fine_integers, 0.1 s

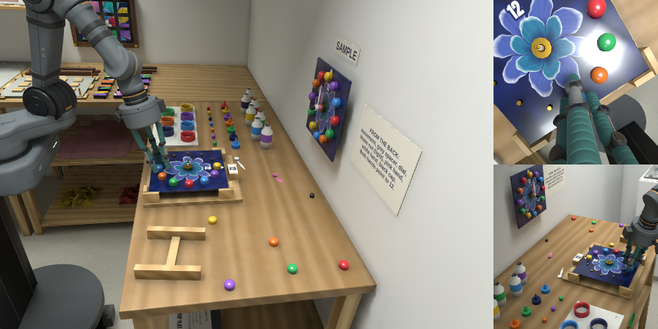R 476 -9 51, 25 -9 -96, 13 -98 13, 28. Camera 551 -884 591, 18 83 -52, 98 -17 6
47632,-933,5093,29984,2254,3728,2801

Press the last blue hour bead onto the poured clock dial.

47636,-937,5193,30018,2281,3634,1897
